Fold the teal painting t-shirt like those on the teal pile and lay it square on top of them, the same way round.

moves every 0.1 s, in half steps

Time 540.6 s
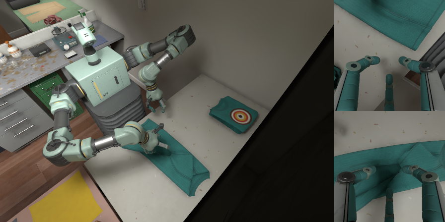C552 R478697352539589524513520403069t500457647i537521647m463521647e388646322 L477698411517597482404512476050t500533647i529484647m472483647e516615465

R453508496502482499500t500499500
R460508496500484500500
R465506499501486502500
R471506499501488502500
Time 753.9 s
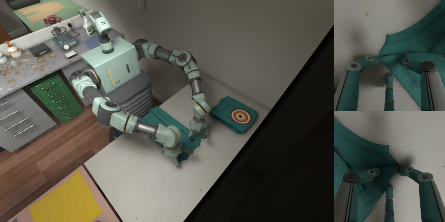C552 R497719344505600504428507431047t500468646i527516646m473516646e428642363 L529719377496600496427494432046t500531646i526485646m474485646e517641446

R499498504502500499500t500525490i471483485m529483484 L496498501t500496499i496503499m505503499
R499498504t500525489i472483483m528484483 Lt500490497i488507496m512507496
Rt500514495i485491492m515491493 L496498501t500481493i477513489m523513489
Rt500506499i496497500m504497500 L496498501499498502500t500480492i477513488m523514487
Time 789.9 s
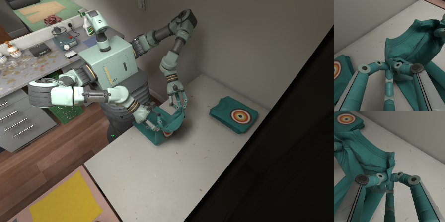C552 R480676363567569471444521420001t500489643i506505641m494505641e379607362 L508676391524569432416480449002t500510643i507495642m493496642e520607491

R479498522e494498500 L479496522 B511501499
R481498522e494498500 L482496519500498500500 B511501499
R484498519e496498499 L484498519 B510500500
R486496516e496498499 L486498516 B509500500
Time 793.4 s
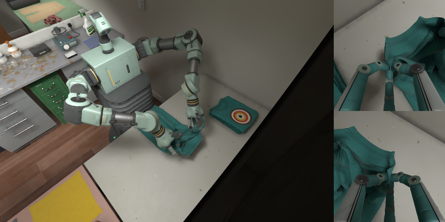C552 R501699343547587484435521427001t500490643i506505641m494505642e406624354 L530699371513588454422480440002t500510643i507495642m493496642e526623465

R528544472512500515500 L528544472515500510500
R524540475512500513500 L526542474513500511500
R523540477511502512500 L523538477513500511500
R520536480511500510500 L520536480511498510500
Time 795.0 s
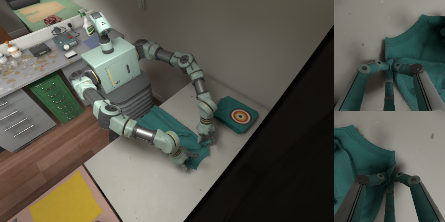C552 R510716334530595498432520430001t500489644i506504642m494505642e428646362 L539715362501595470425481436002t500511644i507495642m493496642e519644446

Rt500500499i501499500m500498499 Lt500500499i499501500m501501500
R497492503t500492502i510505504m490504504 L497494503t500508503i509495504m491495504
R495492503t500490503i513506505m487505505 L497494503t500510502i511494504m489494504
Rt500489503i515508505m485507505 L497494503t500511503i514493504m487492504
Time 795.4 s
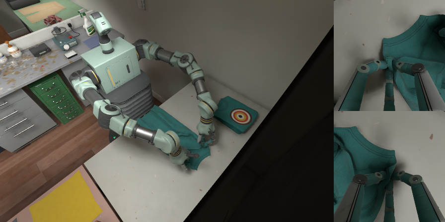C552 R510715333530595498432520430015t500483646i513508645m487507645e428646362 L539715362501595470426481436016t500517646i513492645m487493645e519644446

R494492502t500494501i508504502m492504502 L497492505t500506501i507496502m493496502
R494486502502500499500i503502500m497502500 L497486505502500501500m497498500
R490476503502500501500t500499499i501501499m499501499 L498478507t500501500i501499500m498499500
R487468505503500503500t500499500 L496470507505500503500
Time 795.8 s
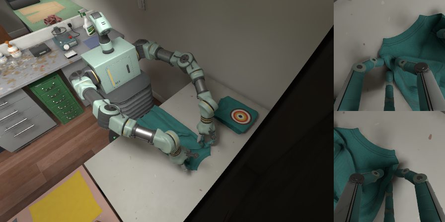C552 R510713333530595499432521430031t500477647i520512647m480511647e427645362 L540713362500596471426481436030t500523647i520489647m480488647e518643446

R481462507503500505500t500498500i502501500m498501500 L495466512505500503500t500502500i502499500m498499500
R476460512503502505500 L493462514505500503500
R470458518505502505500t500497500i503501500m497502500 L491462519505500503500t500503500i503498500m498499500
R462458527505500505500 L487462522505500505500m498499500
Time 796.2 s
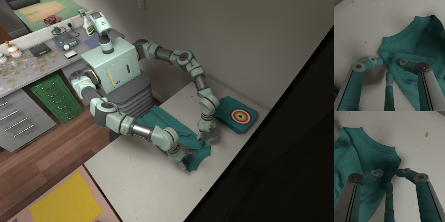C552 R507707335527596500431520431035t500475647i522513646m478512646e425640361 L539708364498596474426481435034t500525647i522487647m478487647e518639447

R455458535506500507500t500496500i503502500m497502500 L482460525507500504500t500503500i503498500m497498500
R447460543504500507500 L477462531507500504500t500503500
R439460551504500507500t500496500i503502500m497502500 L472462536507500504500t500503500i502499500m497498500
R429464560506500507500 L468466544507500504500t500503500i503499500m497498500
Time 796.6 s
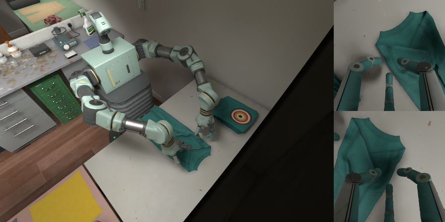C552 R499701341524597503430519431042t500470647i525514646m475514646e417631357 L536702368496597478426482435041t500529647i525486647m475486647e519634450

R421466568506500507500t500497500i503502500m497502500 L463468547508498506500t500503500i503499500
R415472578506500507500e434448486 L457472550508500506500t500503500i503498500m497499500
R409476586506500507500t500497500i503502500m497502500e433450491 L454474553508500506500t500503500i503498500m497499500e509462533
R402482592506500509500 L451478556507500504500t500503500m497498500
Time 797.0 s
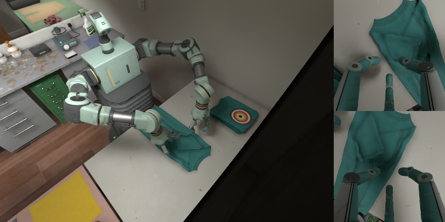C552 R485696353520598506429519432049t500467647i528516646m472516647e404621354 L529697376493598482427482434049t500532647i528484647m472484647e522627456

R399484597506500509500t500497500i503502500m497502500 L449482559507500504500i502498500
R398488599506500507500 L447486559507500504500t500503500i502499500m498498500
R400492599506500507500t500497500i503501500m497501500 L449488559505500505500i503498500m497499500
R403496596506500507500i502501500m498501500 L449490557505500505500t500502500
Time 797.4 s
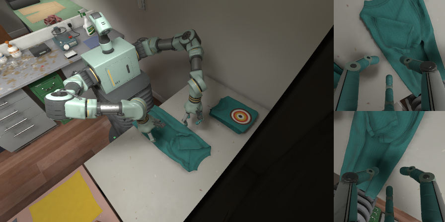C552 R467694370517598509428518433056t500464647i531518647m469518647e391614353 L520695386491599486428483433055t500536647i530482647m469482647e523620464

R408496590t500498500i502501500m498501500e455478502 L452494554505500505500t500502500m498499500
R417498584505500505500e461480502 L455494549505500505500
R426498573 L462496543
R451500550503500503500 L475496529
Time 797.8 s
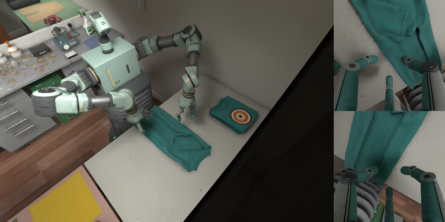C552 R453694384514598511428518433059t500462647i533519647m467519647e383610354 L513694395488599488428483432059t500538647i532481647m468481647e525617470

L486498516
hold
hold
R499498502
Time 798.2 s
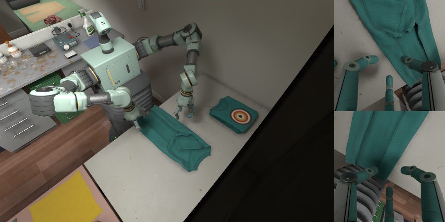C552 R450694387513598512428517433060t500462647i533519647m467519647e382610354 L511694396488599489428483432059t500538647i532481647m468481647e525616471

hold
hold
R499500504t500508500i493496500m507496500 L498500501502500499500t500491500i495503500m508505500
R500504506t500503499i496498499m504498499 L496504499t500488500m510506500
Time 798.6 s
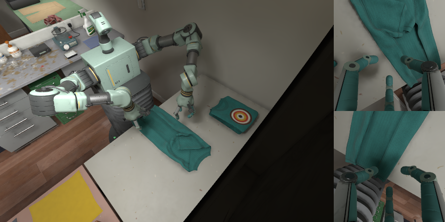C552 R449694387513598512428517433057t500464647i532518647m468518647e382610354 L511694396488599489428483432057t500536647i531482647m469482647e525616471

R501510512499500502500t500513496i483490494m517490494 L491510496503500497500t500494499i495503499m505503499
R501514518497500505500t500505500i496498500m504498500 L486516493t500495499i495503499m505503499
R501520527495500505500t500502501m502499501 L480522489505500495500i495503500
R500526531493500506500t500500502i501501503m499501503 L480526487505500495500t500493499i493504498m508504498
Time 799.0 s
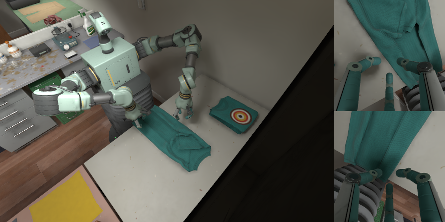C552 R450697390511599510427515433038t500472646i523513645m477513645e386610355 L509697395489599491428486432039t500527646i525485646m476487646e524617468

R500532533493500506500t500505499i493496498m507496498 L478530485506500492500t500499500i498501500m501500500
R500536533492500508500t500518493i478487489m522488489 L478534485506500492500t500495498i493504497m507504497
R502540532492500508500t500503499i496498499m504498499 L476538486508500490500t500502501i501500501m498499501
R502540532492500508500t500496502i506504503m494504503 L478542487508500490500t500502501
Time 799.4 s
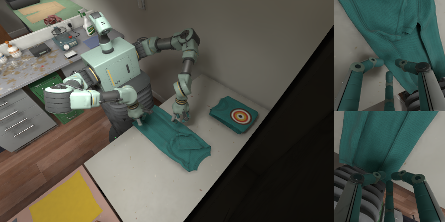C552 R450703395507600506427509432011t500483642i510506640m490506640e395610357 L506703392494600495428492432029t500523645i520489645m482489645e521619461

R502542531492500508500i512507506 L480542489508500490500m496498502
R501540527492500508500 L483540490508500492500
R499538521492500508500 L485538491508500492500
R500536516492500508500 L488536493508500492500
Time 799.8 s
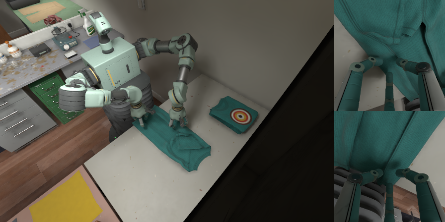C552 R450710399501600501427502432035t500474646i522513646m478513646e406612360 L503710390499600500427499431035t500525647i522487647m478487646e517622453

R499534513492500508500 L491534496508500492500
R501530510494500508500e544512519 L491530498506500492500
R500526508493500506500e535510516 L494524500504500493500
R500518506495500505500e528510513 L496518501505500495500
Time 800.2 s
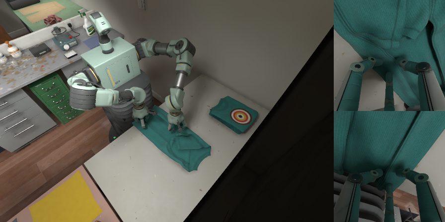C552 R450716401497600497427496432035t500474646i522513646m478513646e413614363 L502716390504600504427506432035t500526647i522487647m478487647e514624448

R499512502 L498512501
R499508502m500499500 L498508501t500499500i499500500m501500500
R501504502498500501500t500504499i495497498m505497498 L498504501501500498500t500496498i495503498m505503498
Rt500510497i488493495m512493495 L496500499t500492497i490506496m510506496
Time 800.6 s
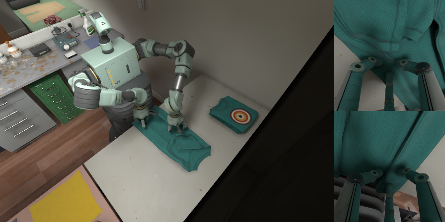C552 R450718401495600496427493432034t500475646i521513646m479512646e416615364 L502718389505600506427508432033t500524646i521488646m479488646e513625447

R501498504t500517493i479488489m520488489 L496498499t500487495i483510492m517510492
R501498504499500502500t500522489i473484483m526485483 L496498499t500483493i479512488m521512488
R503498505i480488488m519489488 L496498499t500483492i480511487m520511487
R503498505t500509497i487494494m513494494 L496498499501500498500t500490496i488506494m511507494
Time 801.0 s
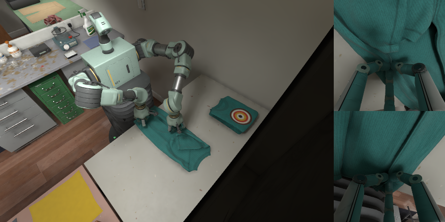C552 R451718401494600495427492432002t500489641i508503640m492503639e417615365 L501718389506600506427509432002t500511641i507497640m494497639e512625446

R503498505t500507498i489495495m511495496 L495496497t500493498i492504497m508504497
R502498506498500501500t500508497m512495495 Lt500494498
R502498506t500508497i489495495m511496495 L495496497t500494498i492504497m507504497
R502498506497500503500t500506497i491497496m509497496 L494498500501500498500t500495498i494503498m506503498
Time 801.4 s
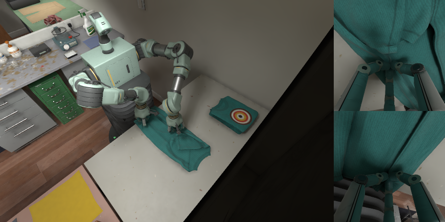C552 R451718402493600494427491432003t500489643i508503642m492503642e418615366 L501718388507599507428510432001t500511643i507497641m494497641e511625445

R503498505t500506498i492497497m508497497 L494498500t500495498i495502498m505502498
Rt500507497i490496495m510496495 L494500500t500494498i493503497m506503497
R501498504t500509496i488495494m512495494 L496498499m507504496
R501498504t500512494i485493491m515493491 L496498499t500491496i490505494m509505494
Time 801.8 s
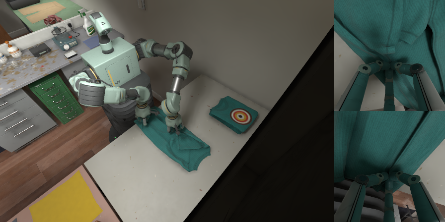C552 R452718402492599493427490432003t500489644i508503643m492503642e420615367 L500718388508599508428511432001t500511644i507496642m494496642e510625444

R502498506t500513493i483492489m517492490 L496498499t500488494i486507491m513508492
R503500505t500516491i480490486m520490486 L496498499t500486492i484509488m516509489
Rt500519489i477488483m523488483 L496500499t500483490i481511485m519511486
R501500504501500498500t500522486i474486479m526486479 L496498499499500502500t500480487i478514481m522513481
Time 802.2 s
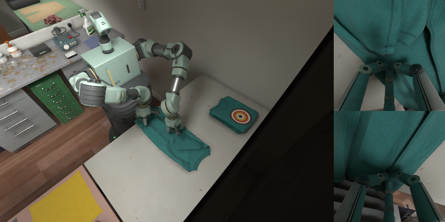C552 R453718403492599493427490432002t500490644i507503643m492503643e420615367 L500718387508599508428511432000t500510644i505496642m495497642e510625443

R501498504t500524484i472485475m528485476 L496498499t500477485i475515479m525515478
R501498504t500524483i471484474m529484475 L496498499t500476484i474516477m526515476
R502498506503500497500 L496500499497500503500t500476483i474516476m527516475
R502500506503500497500 Lt500475483
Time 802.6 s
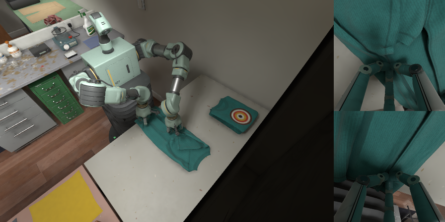C552 R453718403493600494427491432001t500491644i507504643m492503643e420615367 L499718387507600507428510432000t500510644i505496642m495497642e510626443

R501500504505500495500 L498498499495500505500
R501500504505500495500 L496498499495500505500
hold
R501498502
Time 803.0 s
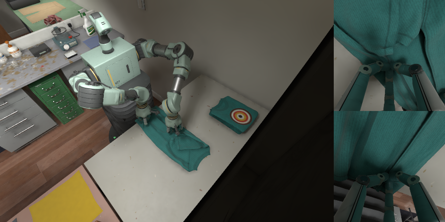C552 R453719404496600497427495432001t500491644i507504643m492503643e418616365 L499718386504600504427506432000t500509644i505496642m495497642e512627445

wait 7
R501500502
hold
hold
R500500500
hold
hold
hold
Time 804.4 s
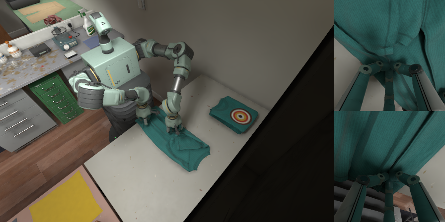C552 R454719404496600497427495432001t500491644i507504643m492503643e418616365 L499718387504600504427506432000t500509644i505496642m495497642e512627445

R499496502 L499496502
R499492502 L498492501
R499486502 L498486501
R499482502 L498482501
R499478502 L499478502
